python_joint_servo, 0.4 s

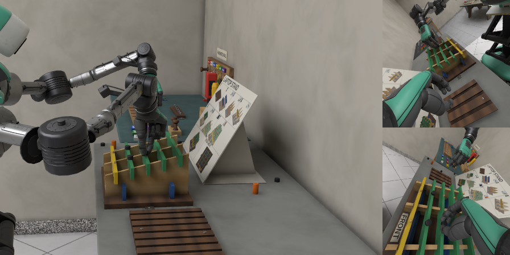R joints 99 51 -72 108 96 -67 -7, 519 -79 121, -1 0 -100, 44 90 0, 6, tips 15 35 124, 24 55 125, 6 58 125, -10 43 56, -22 42 51. L joints 91 44 -49 66 104 -104 -69, 586 255 140, 0 0 -100, 9 100 0, 18, tips 15 -31 124, 23 -64 126, 6 -63 125, -10 -40 66, -22 -39 59. Torso joints 147. Base. Camera 227 -1507 531, 28 93 -23, 96 -28 3
right.servo_j([1.730, 0.889, -1.262, 1.888, 1.668, -1.173, -0.127])
right.gripper.move(0.006)
right.move_thumb(0.015, 0.035, 0.124)
right.move_index(0.024, 0.055, 0.125)
right.move_middle(0.006, 0.058, 0.125)
right.move_ring(-0.010, 0.043, 0.056)
right.move_little(-0.022, 0.042, 0.051)
left.servo_j([1.593, 0.760, -0.862, 1.154, 1.823, -1.807, -1.196])
left.gripper.move(0.018)
left.move_thumb(0.015, -0.031, 0.124)
left.move_index(0.023, -0.064, 0.126)
left.move_middle(0.006, -0.063, 0.125)
left.move_ring(-0.010, -0.040, 0.066)
left.move_little(-0.022, -0.039, 0.059)
torso.move(0.147)
base.move(0.000, 0.000, 0.000)

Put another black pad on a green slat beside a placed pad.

right.servo_j([1.728, 0.890, -1.263, 1.889, 1.668, -1.173, -0.127])
right.gripper.move(0.010)
right.move_thumb(0.014, 0.033, 0.124)
right.move_index(0.024, 0.057, 0.125)
right.move_middle(0.006, 0.061, 0.125)
right.move_little(-0.021, 0.041, 0.051)
left.move_thumb(0.015, -0.030, 0.124)
left.move_index(0.023, -0.063, 0.125)
left.move_ring(-0.010, -0.040, 0.065)
